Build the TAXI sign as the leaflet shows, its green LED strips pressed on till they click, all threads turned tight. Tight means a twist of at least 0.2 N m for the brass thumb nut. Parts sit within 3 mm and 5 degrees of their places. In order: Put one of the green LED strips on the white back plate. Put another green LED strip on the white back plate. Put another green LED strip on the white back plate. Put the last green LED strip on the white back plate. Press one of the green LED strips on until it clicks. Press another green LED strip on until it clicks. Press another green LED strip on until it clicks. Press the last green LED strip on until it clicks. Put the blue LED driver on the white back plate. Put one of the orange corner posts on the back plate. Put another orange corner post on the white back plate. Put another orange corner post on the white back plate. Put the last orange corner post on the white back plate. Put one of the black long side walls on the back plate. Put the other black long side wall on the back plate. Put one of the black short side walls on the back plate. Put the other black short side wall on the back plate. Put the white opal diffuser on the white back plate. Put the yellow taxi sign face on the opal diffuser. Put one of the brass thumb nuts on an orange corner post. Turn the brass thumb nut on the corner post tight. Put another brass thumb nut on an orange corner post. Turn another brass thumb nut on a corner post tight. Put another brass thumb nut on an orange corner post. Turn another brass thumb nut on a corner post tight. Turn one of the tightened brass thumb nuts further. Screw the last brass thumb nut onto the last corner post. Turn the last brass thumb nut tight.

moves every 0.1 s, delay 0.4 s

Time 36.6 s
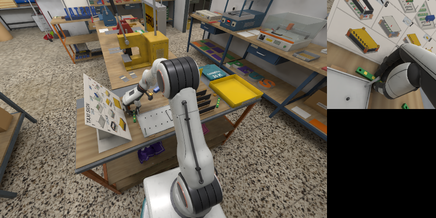C548 R445671392498600499402497479011t521549677i533581678m509581677r486561579l469559572e508551324 E483548

Rl501500501
R501502498t501509497r500500501
R501497498t501510497i499494498m500498499
R501490499r499500500
R501482499
R501474499m500496498r500500499l500500499
R501465499
R502456499
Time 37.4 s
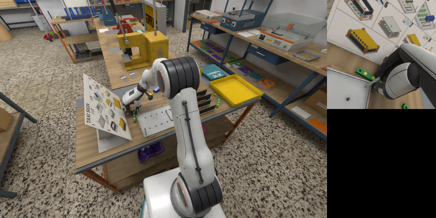C548 R445670391498600498402497479011t521549677i533581678m509582678r486561580l469560573e508550323 E483548

R509455499500499500500
R519460499500498500500
R533479498499496499500
R544497497499495499500
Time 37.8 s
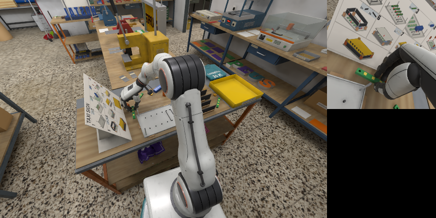C548 R445658391497600499402497479011t521549677i534580678m509582678r486561580l469560572e510547319 E483548

R548511497499495499500
R548515497500495499500
R548517497500494499500
R548518496499494498500
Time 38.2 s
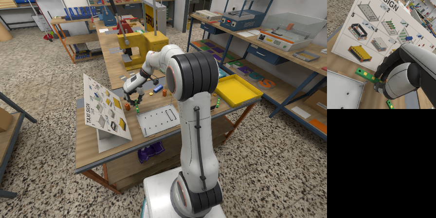C548 R455645391498600499403498475011t521549677i534580678m509582678r486561580l469560572e514542313 E483548

R547519496499495498500
R544519496499495498500t503509498
R538519497499495498500
R530520498500496498500
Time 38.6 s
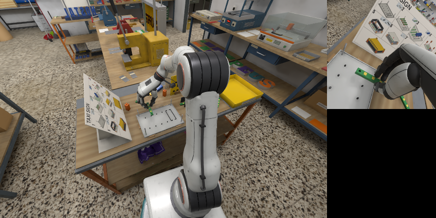C548 R476651390498600500406498467011t521549677i534580678m509582678r486561580l469560572e520542313 E483548

R519520498
R511519498
R505511498t499504499i500499500
hold
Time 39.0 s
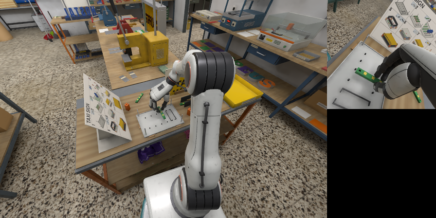C548 R493659389499600499408499461011t522549677i534580678m509582677r486561580l469560572e525544317 E483548

R500499499t498498502i501499501m500499502r500496514l501496513
Rt499499502i501498501
Rt499500501m500497501
Ri500500501m500499500
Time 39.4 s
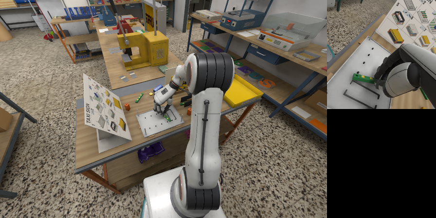C548 R497665389500600499408500460000t523558675i533575677m509578676r486561580l469560572e527546320 E483548

R501498499t500503499i499499499m500499499l501500499
R501498499t500505498i499498498m500498498r500501496l501501496
Rt501506499i499496499m500497499r500500496
Rt501506498i500496499r500500497
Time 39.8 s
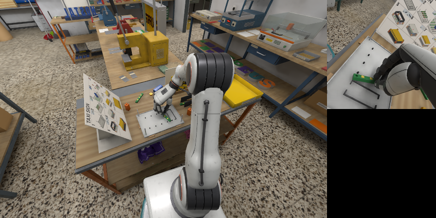C548 R497665389500600499409500460000t522557676i534574678m509577678r486557593l469555585e527546320 E483548

R500492499t501503499i500498499m500499500l501500499
R500480499t500496500i500505500m500505500r500500501l501499501
R501474499t500488501i501512501m500511501r500500503l500500503
R501476499t500487501i501513501m500511501l500500503
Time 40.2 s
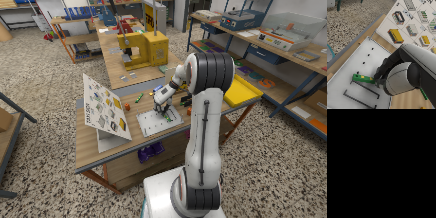C548 R497665389500600499409500460000t521560676i533574678m509575677r486557590l470556581e527546320 E483548

R500484499i500508500r500500503l500500503
hold
Rm500501500
Rt500499500
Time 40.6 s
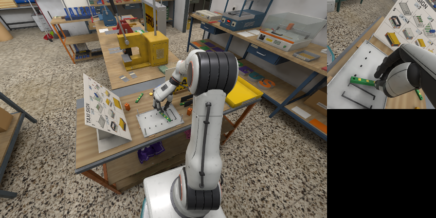C548 R498657389500600500409500460009t521552676i534582678m509583678r486557592l470556583e527544317 E483548

hold
Rt500497501i500505501m500499499
Rt499483503i498521504m499487488
Rt499462503i496541503m498474464
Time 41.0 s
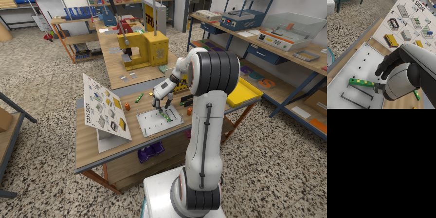C548 R497654389500600499409500460019t522546676i534587678m509587678r486557594l470556585e527543315 E483548

Rt501453500i492547499m500476442
Rt501457495i493538494m501494449
Ri492519495m502501470
Rt500489497m501501489
Rm500499496
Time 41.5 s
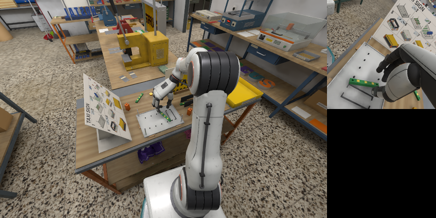C548 R497654389500600499409500460042t521527680i532611682m508570660r486557594l470556585e527543315 E483548

Rm500500498
hold
hold
hold
